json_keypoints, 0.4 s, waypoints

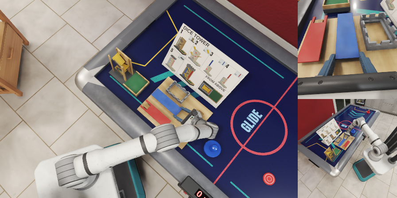R 219 -559 783, 72 40 -57, 49 -87 0, 55. Base. Camera -57 -289 2103, 29 -10 -95, -31 -95 0
{"arm": {"points": [133.1, -607.9, 851.2, 201.0, -526.9, 783.2, 237.6, -592.0, 783.3]}, "base": [0.0, 0.0, 0.000]}

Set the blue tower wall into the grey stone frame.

{"arm": {"points": [140.4, -603.8, 960.8, 209.5, -528.5, 890.4, 240.6, -583.9, 890.4]}}
